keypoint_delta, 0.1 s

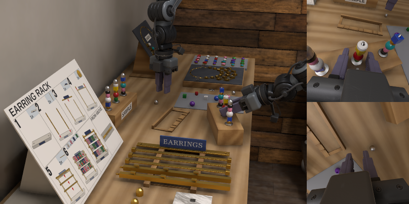R 43 580 1624, 0 100 0, -81 1 59, 24. L 247 577 1420, -80 50 33, 39 0 92, 40. Base. Camera 655, 0 36 93, 100 -1 0

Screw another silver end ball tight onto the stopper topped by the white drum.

R478519529502501503499501499 L499500500500501500500501500
